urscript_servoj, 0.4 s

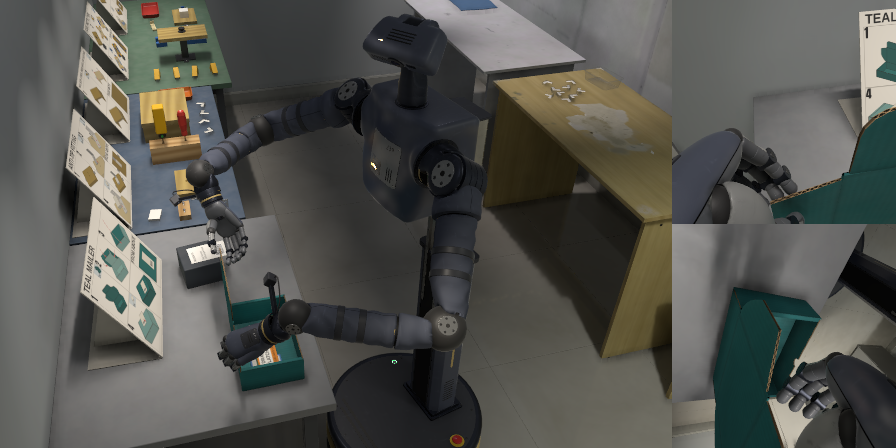R joints 52 46 -57 94 102 -73 168, 531 -108 260, 35 88 -32, -61 -5 -79, 50, tips 15 14 124, 21 79 125, 4 80 125, -12 80 122, -28 82 109. L joints 36 41 -42 94 58 -49 39, 595 154 196, -4 -53 -85, -100 6 0, 16, tips 15 -32 124, 21 -62 126, 4 -63 125, -12 -62 122, -27 -64 109. Torso joints 831. Base. Camera 889 1215 1327, -37 -72 -59, -89 47 -1
servoj([0.9054, 0.8036, -0.9864, 1.6484, 1.7842, -1.2782, 2.9292]) # right
rq_move(122) # right
set_thumb([0.015, 0.014, 0.124]) # right
set_index([0.021, 0.079, 0.125]) # right
set_middle([0.004, 0.080, 0.125]) # right
set_ring([-0.012, 0.080, 0.122]) # right
set_little([-0.028, 0.082, 0.109]) # right
servoj([0.6213, 0.7241, -0.7381, 1.6375, 1.0091, -0.8595, 0.6823]) # left
rq_move(214) # left
set_thumb([0.015, -0.032, 0.124]) # left
set_index([0.021, -0.062, 0.126]) # left
set_middle([0.004, -0.063, 0.125]) # left
set_ring([-0.012, -0.062, 0.122]) # left
set_little([-0.027, -0.064, 0.109]) # left
set_torso([0.831])
set_base([0.000, 0.000, 0.0000])

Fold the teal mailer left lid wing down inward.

servoj([0.9183, 0.7304, -1.0132, 1.6164, 1.7219, -1.2498, 2.9425]) # right
rq_move(126) # right
set_thumb([0.015, 0.015, 0.124]) # right
set_index([0.021, 0.079, 0.126]) # right
set_middle([0.004, 0.078, 0.125]) # right
set_little([-0.028, 0.081, 0.109]) # right
servoj([0.6065, 0.6978, -0.7495, 1.6195, 0.9768, -0.8373, 0.6885]) # left
rq_move(238) # left
set_thumb([0.015, -0.041, 0.122]) # left
set_index([0.021, -0.057, 0.124]) # left
set_middle([0.004, -0.061, 0.125]) # left
set_base([0.000, 0.000, 0.0003])
